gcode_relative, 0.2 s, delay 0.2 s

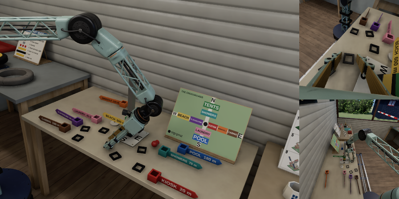R 395 -663 34, -25 60 -76, 92 39 0, 66. Camera -446 -1371 839, 78 45 -44, 53 -84 8

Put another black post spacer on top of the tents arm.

G91 G1 X0.0 Y0.0 Z0.0 A-0.1 B0.2 C0.0 S65.5
